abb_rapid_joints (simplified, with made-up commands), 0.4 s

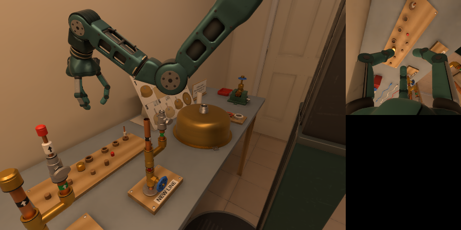R joints -29 32 96 -17 -95 -158, 517 215 242, -6 0 -100, -100 -1 6, 48, tips 0 -32 152, 28 16 153, -28 16 152. Torso joints 765. Base. Camera -24 510 467, 51 -74 -44, -82 -57 1
MoveAbsJ [-29.5,31.6,96.0,-16.9,-94.6,-157.6], v10, fine, tool0;
g_MoveTo 48.0;
Set_thumb [0.0,-32.1,152.3];
Set_index [28.5,16.4,152.8];
Set_middle [-27.6,15.9,152.2];
Set_torso [765.5];
Set_base [0.0,0.0,0.0];

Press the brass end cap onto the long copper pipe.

MoveAbsJ [-33.8,34.5,72.1,-20.1,-76.7,-147.2], v300, fine, tool0;
g_MoveTo 48.5;
Set_thumb [0.0,-31.9,152.4];
Set_index [28.4,16.4,152.8];
Set_middle [-27.5,16.4,152.1];
Set_base [-0.2,0.0,0.0];
